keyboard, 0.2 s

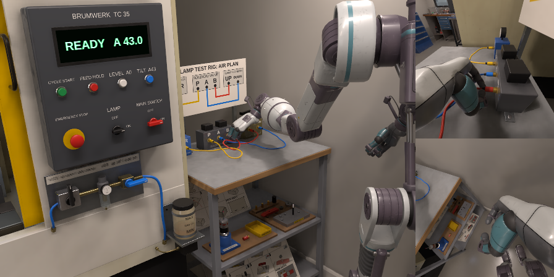R 610 556 1495, -76 66 0, 47 54 69, 15, tips 24 33 133, 26 83 135, 8 55 93. L 92 613 1950, -43 86 27, 56 2 83, 0, tips 21 -48 130, 28 -66 135, 9 -55 80. Base. Camera 645, -2 29 96, 100 5 0

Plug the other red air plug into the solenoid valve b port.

L> r1 z13 thumb -2 18 5 index -3 -20 4 middle 0 0 6
